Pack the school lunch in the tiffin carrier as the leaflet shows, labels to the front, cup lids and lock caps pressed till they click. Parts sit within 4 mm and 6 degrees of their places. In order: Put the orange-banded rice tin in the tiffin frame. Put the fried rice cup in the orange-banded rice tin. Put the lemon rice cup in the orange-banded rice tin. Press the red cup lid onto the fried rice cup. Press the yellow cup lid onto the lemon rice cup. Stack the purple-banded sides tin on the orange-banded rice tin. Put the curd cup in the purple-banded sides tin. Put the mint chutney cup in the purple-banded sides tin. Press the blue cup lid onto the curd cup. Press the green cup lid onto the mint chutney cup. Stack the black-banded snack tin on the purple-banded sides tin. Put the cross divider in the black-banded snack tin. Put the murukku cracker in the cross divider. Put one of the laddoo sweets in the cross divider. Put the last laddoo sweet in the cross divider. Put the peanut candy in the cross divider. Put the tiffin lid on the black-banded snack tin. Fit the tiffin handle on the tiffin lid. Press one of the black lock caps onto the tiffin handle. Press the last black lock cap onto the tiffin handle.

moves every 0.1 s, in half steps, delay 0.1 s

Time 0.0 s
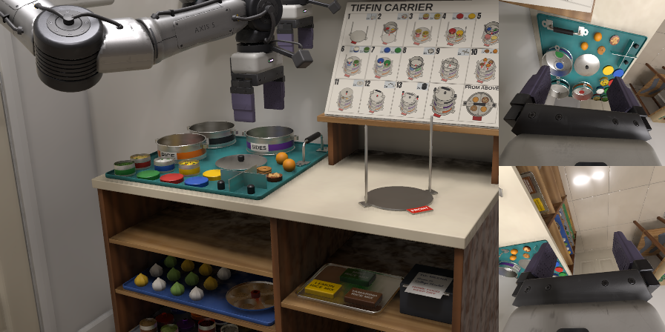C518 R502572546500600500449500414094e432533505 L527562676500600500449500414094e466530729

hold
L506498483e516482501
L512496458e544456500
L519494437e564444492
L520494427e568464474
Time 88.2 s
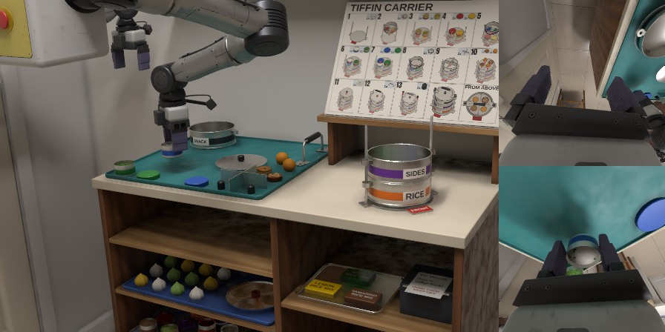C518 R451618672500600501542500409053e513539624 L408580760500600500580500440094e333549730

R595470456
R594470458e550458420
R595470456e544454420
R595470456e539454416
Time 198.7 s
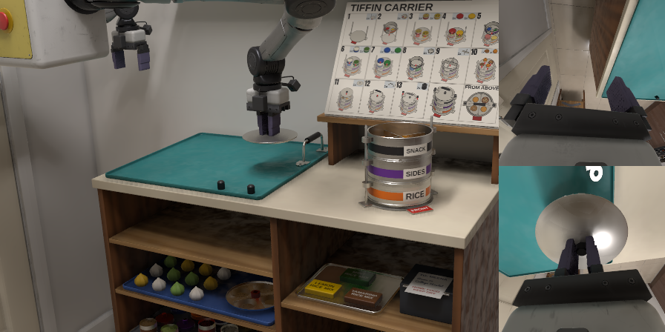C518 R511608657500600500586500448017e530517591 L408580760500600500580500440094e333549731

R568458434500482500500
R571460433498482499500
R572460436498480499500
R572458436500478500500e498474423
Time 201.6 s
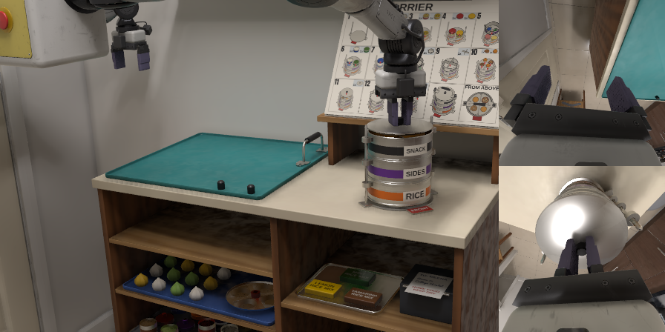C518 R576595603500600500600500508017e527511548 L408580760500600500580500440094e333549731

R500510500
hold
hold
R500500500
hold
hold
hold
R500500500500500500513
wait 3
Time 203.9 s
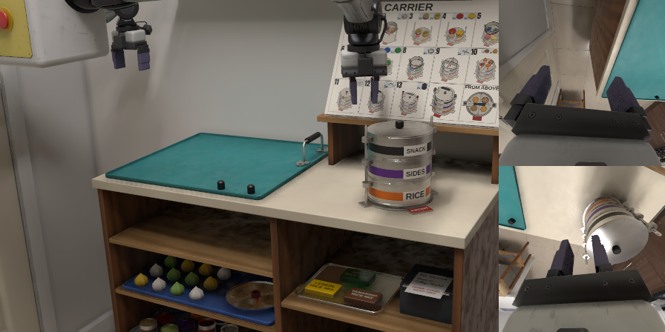C518 R554584624500600500599500488033e529507553 L408580760500600500580500440094e333549731

R428496575500520500500
R432498578500520500500
R437502582500522500500
R446506585502522501500e508496583
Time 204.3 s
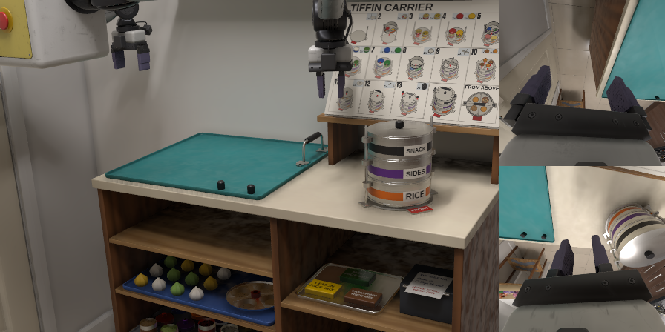C518 R540583639501600500597499474033e531507566 L408580760500600500580500440094e333549731

R454510588502520501500e504496588
R467516592499516502500e499502597
R481524595499514502500e493510601
R495532595502516501500
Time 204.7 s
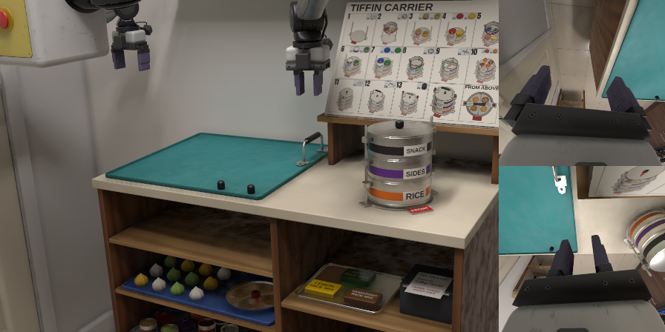C518 R531586659500600499592500461033e531507588 L408580760500600500580500440094e333549731

R505544590503516499500
R511558580501514498500
R511572563500510500500
R507584540
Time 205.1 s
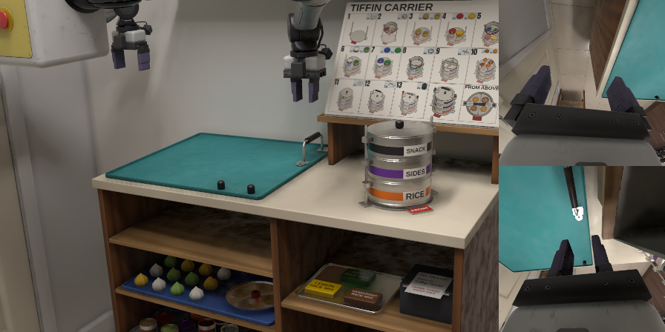C518 R532597678500600500587500450033e526517607 L408580760500600500580500440094e333548731

R504582520e479548537
R502562507
R504538501
R503520499
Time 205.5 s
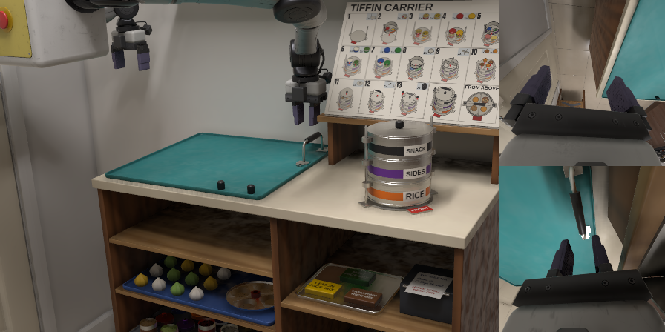C518 R532613683500600500586500450033e522525613 L408580760500600500580500440094e333548731

R503508499
hold
R500500500
hold
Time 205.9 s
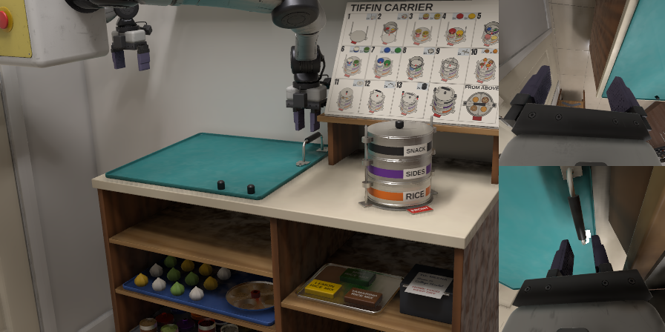C518 R533615682500600500586500450033e522526613 L408580760500600500580500440094e333548731

hold
R513510519
R522520535
R516532533
R511540518
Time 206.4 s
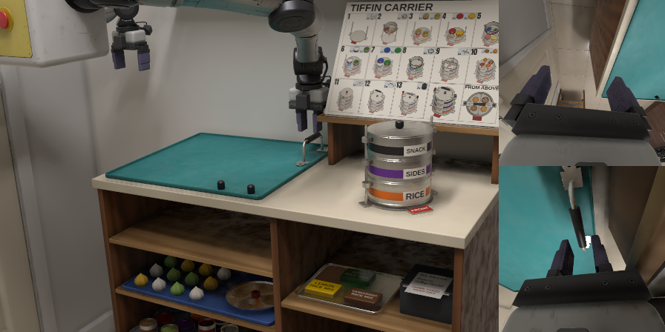C518 R536617687500600500586500450033e518531619 L408580760500600500580500440094e333548731

R504540506
R501530503
R499516502
hold
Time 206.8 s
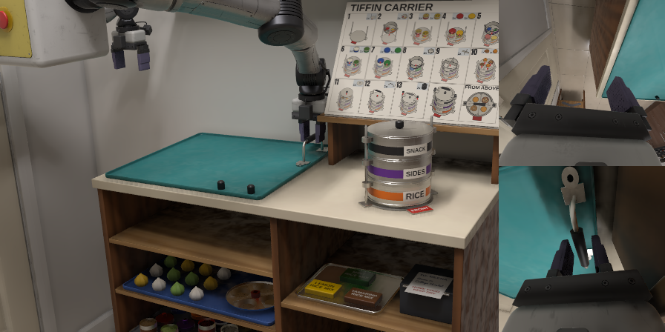C518 R536625689500600500586500450033e515537622 L408580760500600500580500440094e333548731

hold
R503498499500502500468
hold
R500500500500500500500
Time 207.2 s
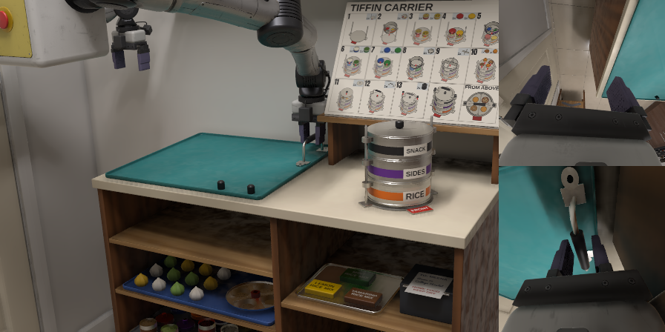C518 R537625689500600500586500449033e515537622 L408580760500600500580500440094e333548731

hold
hold
hold
hold
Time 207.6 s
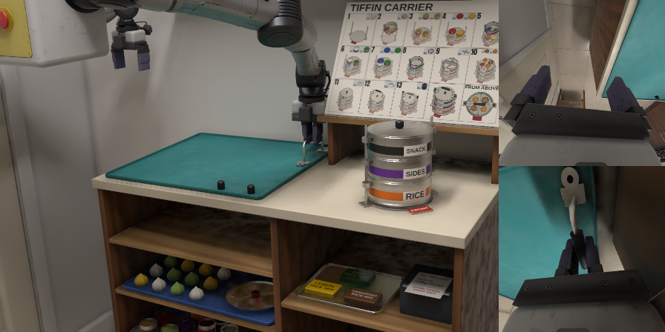C518 R536625689500600500586500449015e515537622 L408580760500600500580500440094e333548731

hold
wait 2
R500470500
R500438500e524448485
R496412492
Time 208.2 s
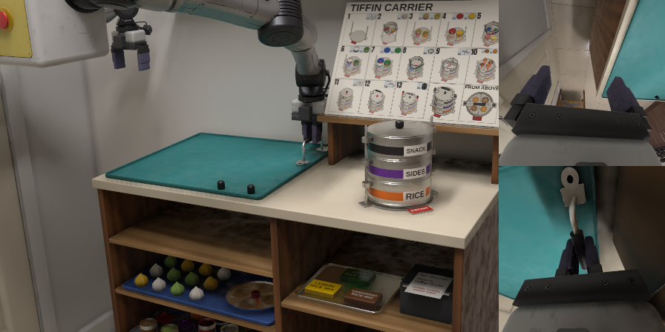C518 R536621689500600500586500449015e517531620 L408580760500600500580500440094e333548731

R487402481
R470408463500504500500
R455424445499508502500e535434434
R444444428499510502500e531446428
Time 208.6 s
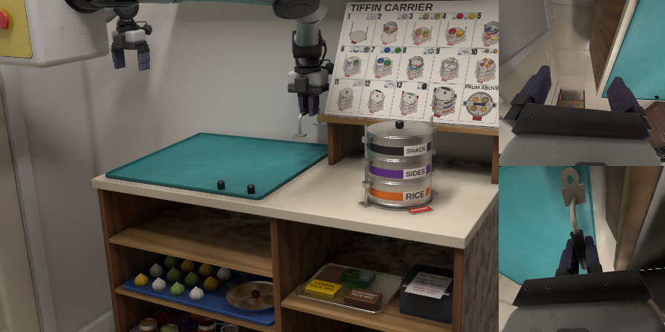C518 R532601683501600501585500448015e526516608 L408580760500600500580500440094e333548731

R438462420499510502500e525460426
R439470412497512501500e522468421
R448470409497512501500e515472417
R470468406499512502500e512478407
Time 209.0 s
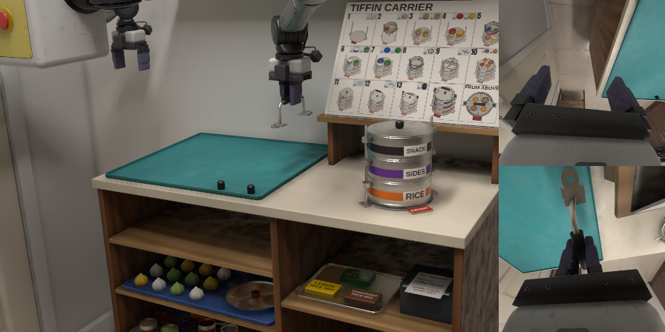C518 R518591662500600500580500440015e530508591 L408580760500600500580500440094e333548731

R493466401500514500500e508484395
R522466402497518501500e502488393
R545466410497524501500e496490393
R563468418500526500500e489494399
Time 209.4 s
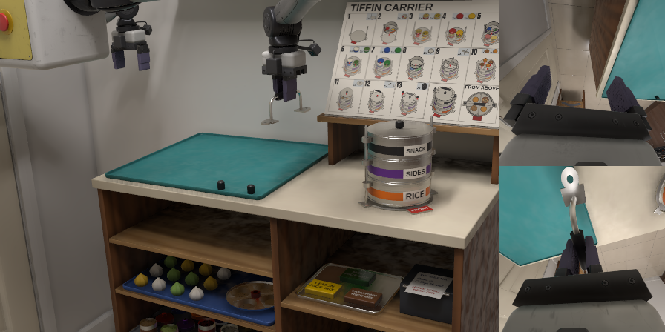C518 R520585644500600500573500431015e531505567 L408580760500600500580500440094e333548731

R574472424500524500500e485500406
R582474431500522500500e484504423
R584474438500522500500e484504440
R587474443498520499500e486502453
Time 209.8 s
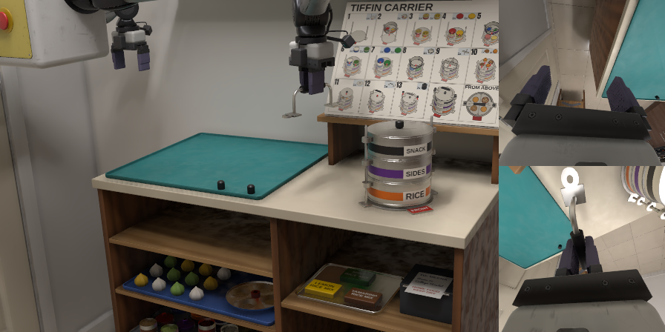C518 R537579628500600501559501419015e528505550 L408580760500600500580500440094e333548731

R589476441498518499500e487504462
R589476441500518500500e488504466
R589476441501520498500e490502473
R587476443501520498500
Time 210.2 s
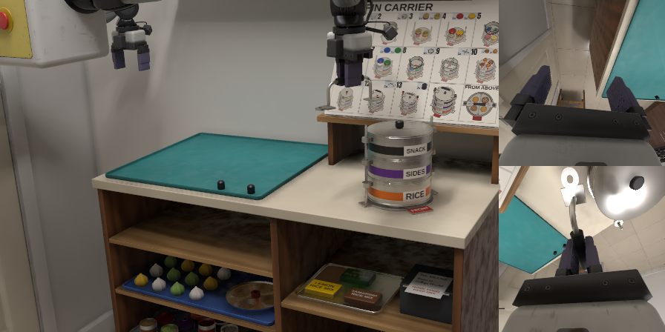C518 R557573615499600500546501411015e525506542 L408580760500600500580500440094e333549731

R582480445498518499500
R570500456498514499500
R551520467500512500500
R527534482
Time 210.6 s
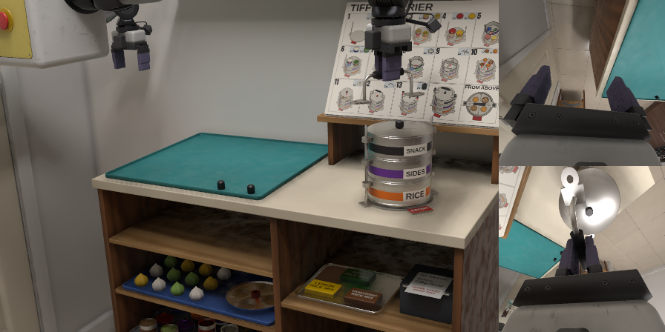C518 R574572603499600500534501406015e525507541 L408580760500600500580500440094e333549731

R510538495
R502526501
R500512500
hold
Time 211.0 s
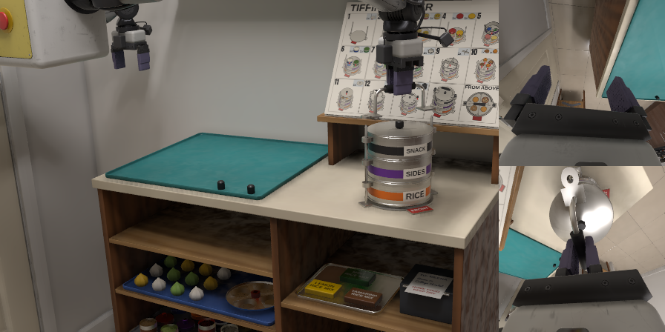C518 R576578603500600500533500406015e525508543 L408580760500600500580500440094e333549731

hold
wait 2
R500500500500502500500
hold
hold
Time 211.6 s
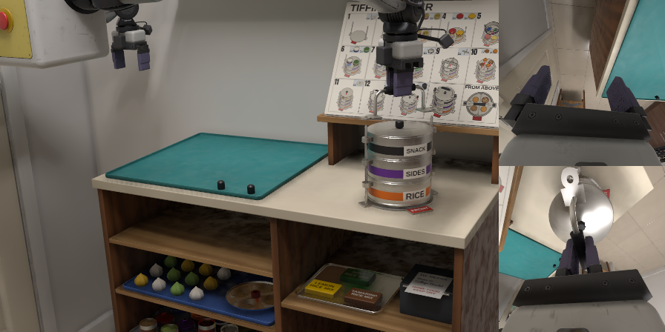C518 R576578603500600500532500405015e525508542 L408580760500600500580500440094e333549731

hold
hold
R502502501
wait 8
R498498499503500499500
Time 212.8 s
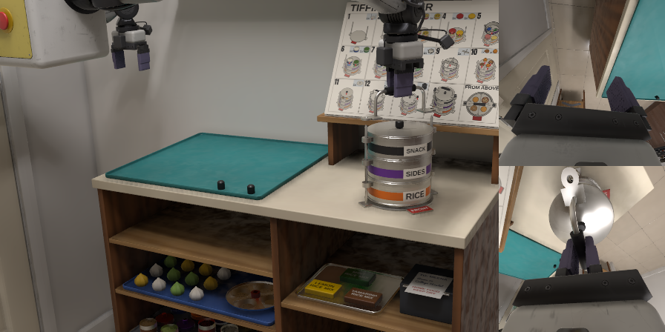C518 R576578603500600500532500405015e526508543 L408580760500600500580500440094e333549731

R499498497505502497500
R499500497504502499500
hold
hold
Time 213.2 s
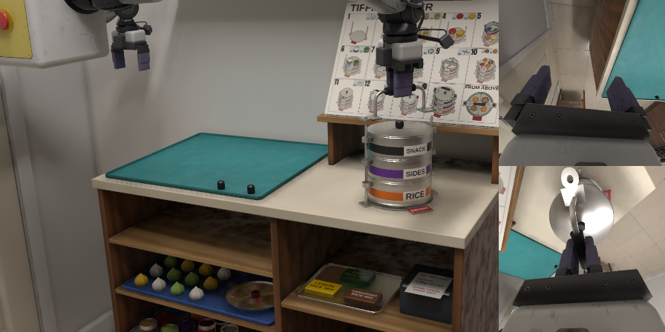C518 R576578602500600503532503405015e525508541 L408580760500600500580500440094e333549731

hold
hold
R502508501
R502514501
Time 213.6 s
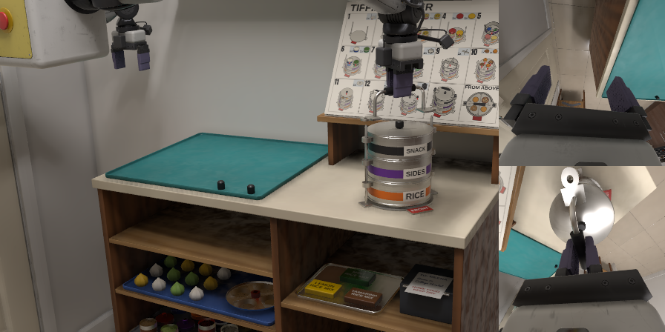C518 R576579602500600503532503405015e525508541 L408580760500600500580500440094e333549731

R500516500
R500516500
R500516500
R500516500
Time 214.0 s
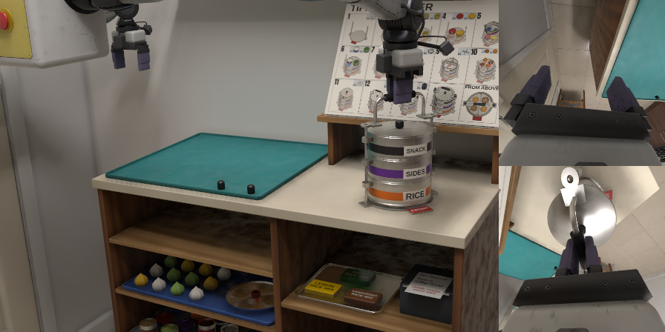C518 R576582602500600503532503405015e525509542 L408580760500600500580500440094e333549731

R500518500
R500516500
R500510500
hold
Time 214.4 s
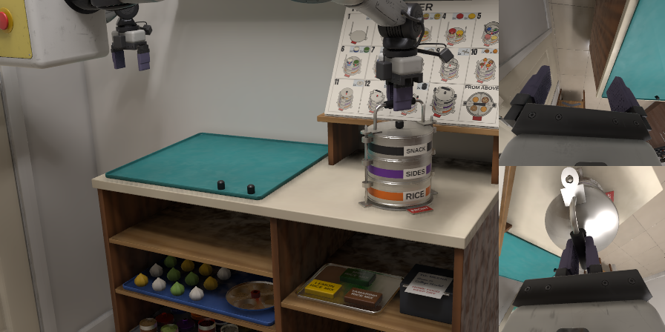C518 R576585603500600503532503405015e526510544 L408580760500600500580500440094e333549731

hold
R501502498501500498515
hold
hold
hold
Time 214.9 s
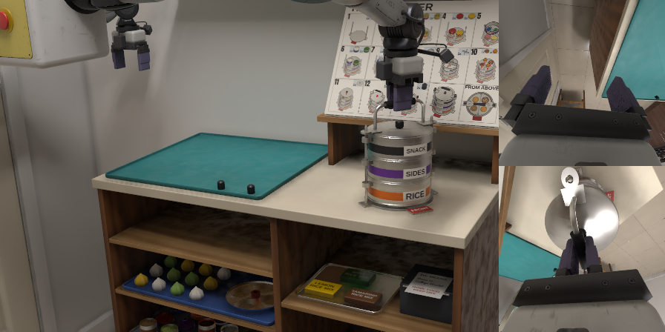C518 R576586602500600503532503405023e526510544 L408580760500600500580500440094e333549731

hold
hold
R499494502500500500503
R499470502e496490494
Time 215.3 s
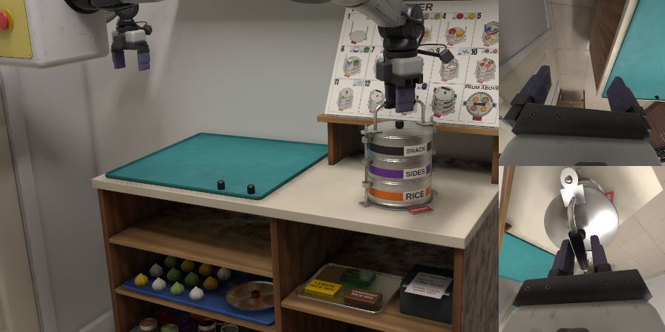C518 R576585602500600503532503405033e526510543 L408580760500600500580500440094e333549731

R497446501e492484487
R484436503
R467440510500498500500
R443468519500490500500
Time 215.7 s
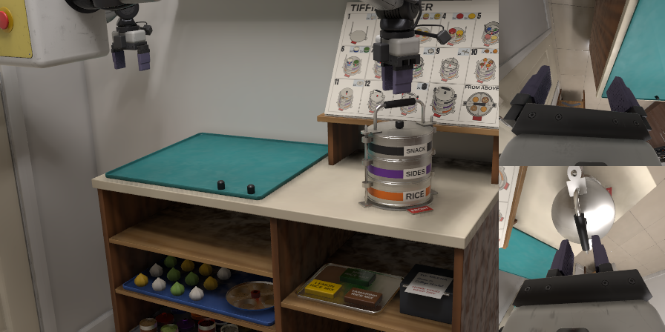C518 R570572604501600503533503406033e524507539 L408580760500600500580500440094e333549731

R424500525497484501500
R413526526497482501500
R411540527497482501500
R410546529497482501500
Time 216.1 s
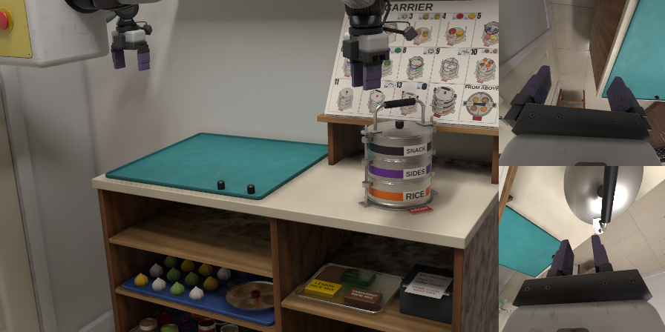C518 R554576609500600501544501410033e523509536 L408580760500600500580500440094e333549731

R409546531500484500500
R410544529500484500500
R411544527497484501500
R410544529499484502500
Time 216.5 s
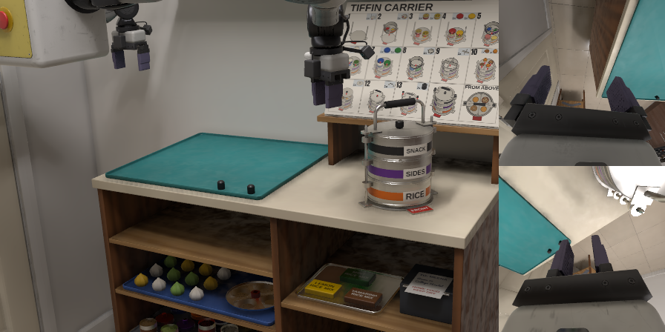C518 R534586615500600500555500417033e524510540 L408580760500600500580500440094e333548731

R410544529500482500500
R411544527500482500500
R410546529500484500500e519508561
R410544529500484500500
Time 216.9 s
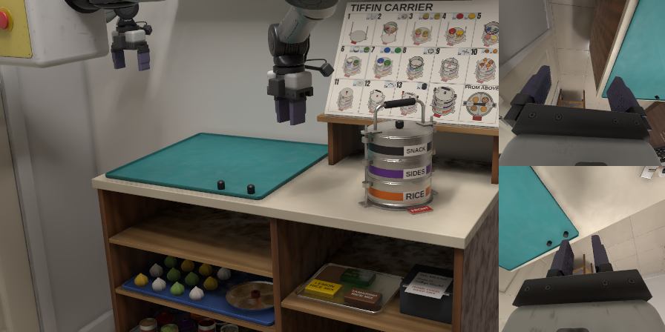C518 R514597622501600500566499424033e528512551 L408580760500600500580500440094e333549731

R410542529499484502500
R411544527499484502500
R410544529502484501500
R410544529502484501500e503536592
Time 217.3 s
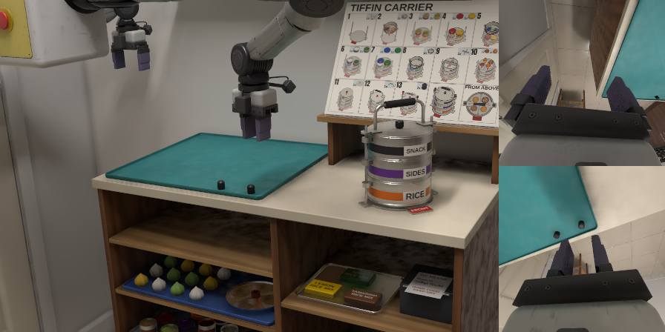C518 R494606628500600500574500433033e531518568 L408580760500600500580500440094e333549731

R415546528500484500500
R427556524500486500500
R444564517500488500500
R470556509
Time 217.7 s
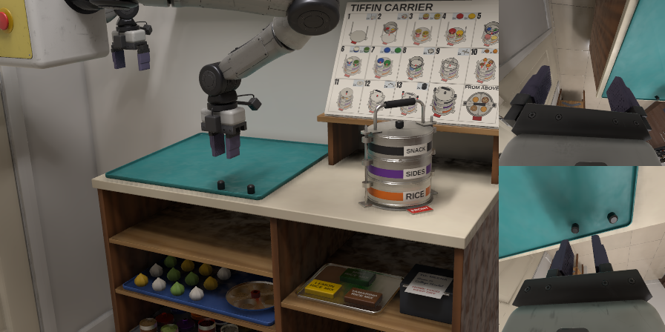C518 R477620633501600500582499442033e529529586 L408580760500600500580500440094e333549731

R491542503
R500524500
R500510500
R500504500
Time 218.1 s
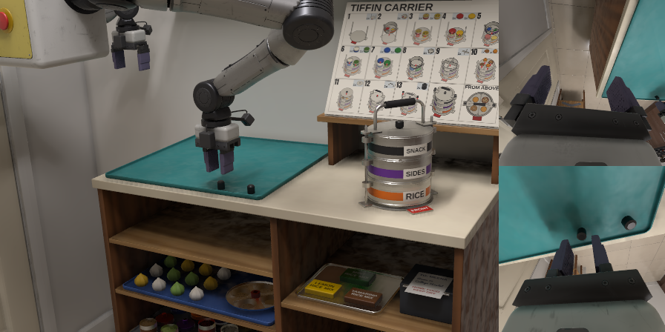C518 R476625633501600500582499442033e528534589 L408580760500600500580500440094e333549731

hold
hold
R500522500e497506508
R500542500
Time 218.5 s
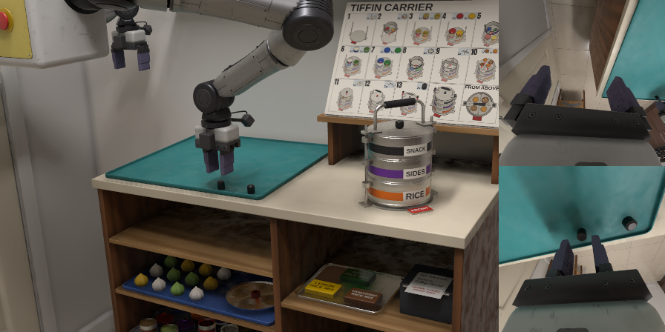C518 R477628633501600500581499442033e527534589 L408580760500600500580500440094e333549731

R499542502
R500532500
R500516500
R500504500
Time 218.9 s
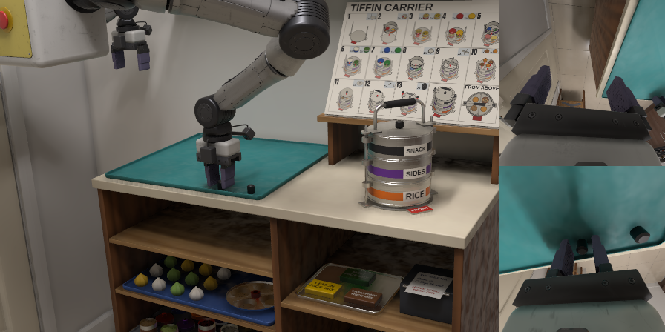C518 R476634633501600500582499442033e526539591 L408580760500600500580500440094e333548731

hold
R500500500499500502467
hold
hold
hold
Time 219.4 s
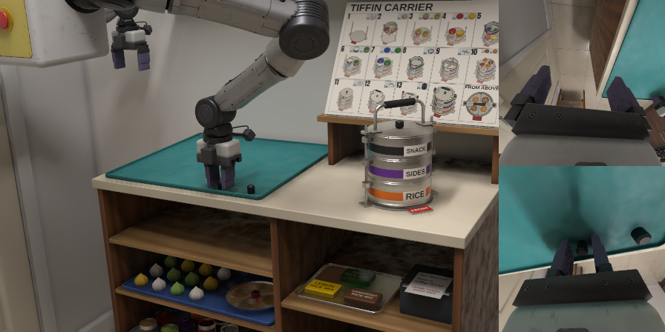C518 R476634633500600500581500442031e526539591 L408580760500600500580500440094e333548731

hold
hold
hold
hold
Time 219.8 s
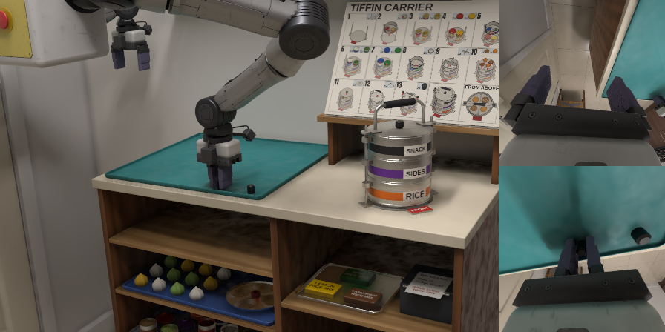C518 R476634633500600500582500442017e526539591 L408580760500600500580500440094e333548731

R503470497e506492477
R513442494e512478458
R537432483500504500500e517458442
R560434472500508500500e519444426
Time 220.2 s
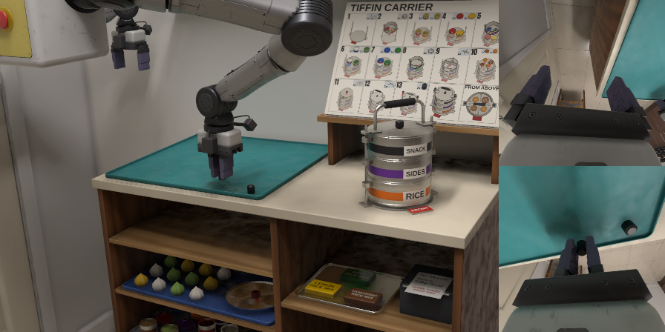C518 R482622631500600500580500440017e528533583 L408580760500600500580500440094e333548731

R575440464500510500500e515440412
R583446460500512500500e506446407
R585450459500512500500e498452406
R587452460498510499500e492456411
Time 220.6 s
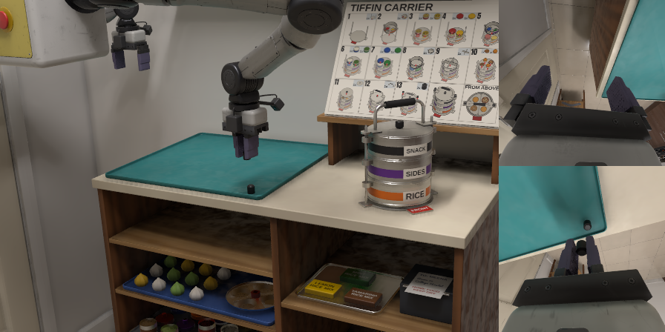C518 R498611624500600500576501435017e530521562 L408580760500600500580500440094e333549731

R587450460498510499500
R587450460500512500500
R585450459500512500500
R585450459501510498500
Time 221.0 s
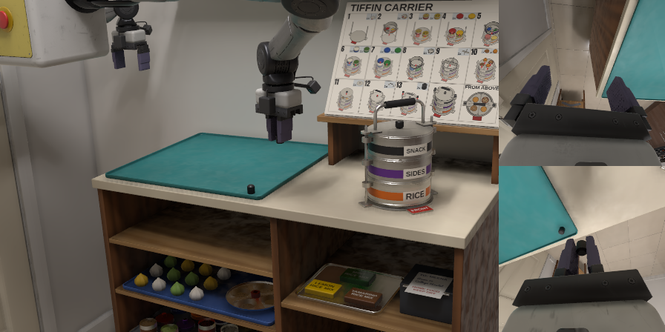C518 R517600615499600500570501428017e526514543 L408580760500600500580500440094e333548731

R587450462499510497500
R587452462498512499500
R585452461500512500500
R585450459500510500500
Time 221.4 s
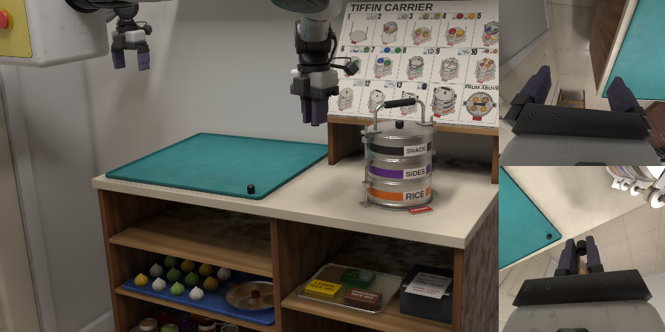C518 R536589606500600500564500423017e521512532 L408580760500600500580500440094e333548731

R585450461500510500500
R580458463500510500500
R568480468499510497500
R551504475499508497500
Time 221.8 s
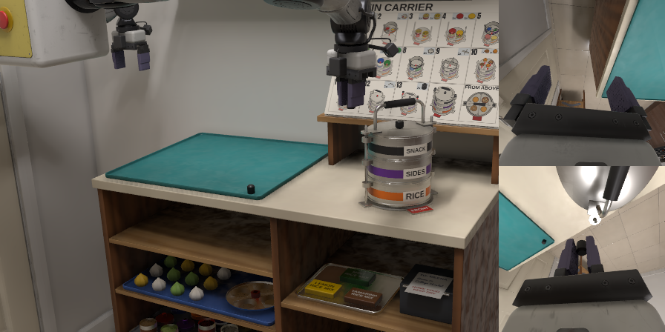C518 R553581598500600500558500418017e518511528 L408580760500600500580500440094e333548731

R527524488
R509534497
R502526501
R500514500
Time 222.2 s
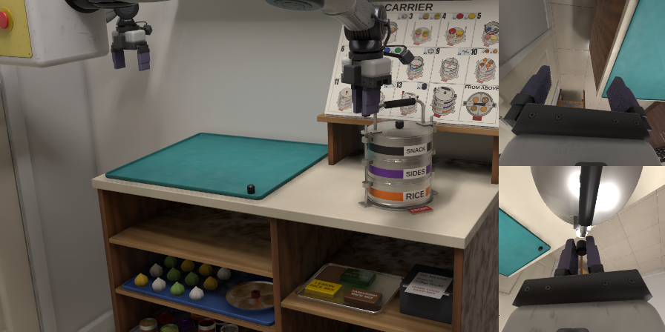C518 R557586596500600500556500417017e519512529 L408580760500600500580500440094e333548731

hold
hold
hold
R500512500
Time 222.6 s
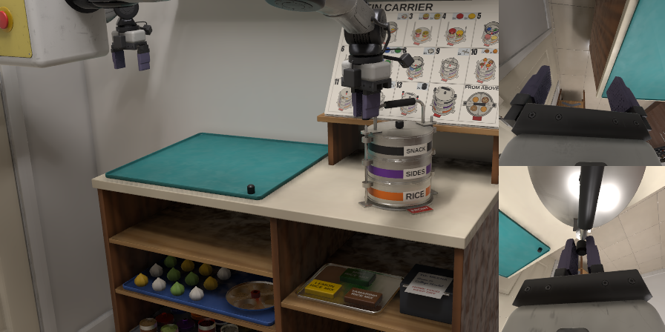C518 R557587596500600500556500417017e519512530 L408580760500600500580500440094e333548731

R500524500
R500528500
R500522500
R500512500
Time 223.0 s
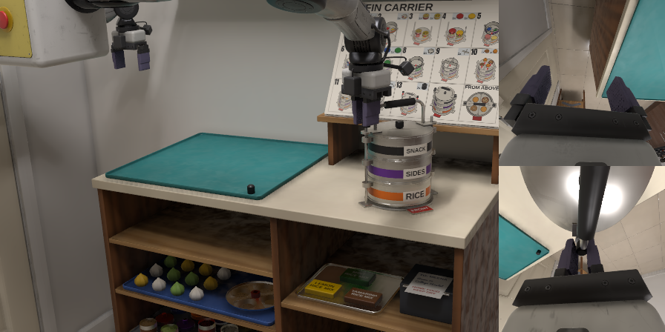C518 R557592596500600500556500417017e520513531 L408580760500600500580500440094e333548731

hold
hold
R500506500
R501512498
R501512498
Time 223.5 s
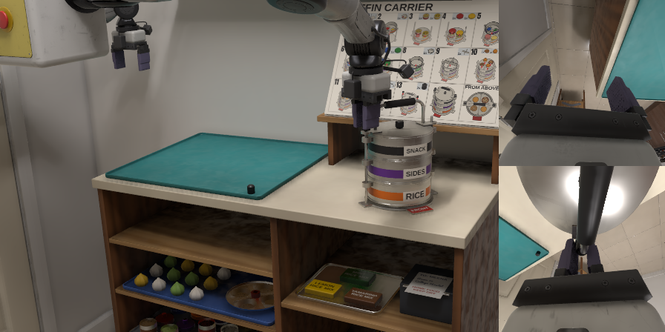C518 R557593596500600500556500417017e520513532 L408580760500600500580500440094e333548731

R501514498
hold
hold
R501506498
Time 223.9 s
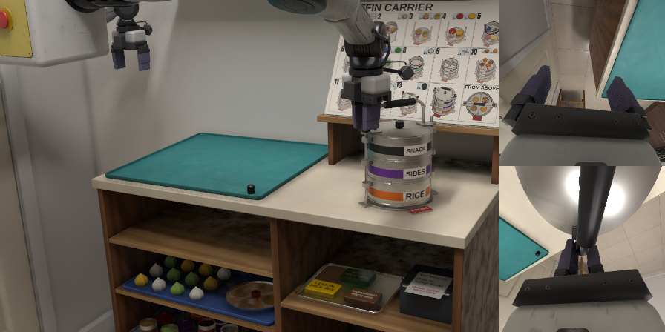C518 R557593596500600500556500417017e520513532 L408580760500600500580500440094e333548731

R501502498
R500500500
hold
hold
R500500500500500500511
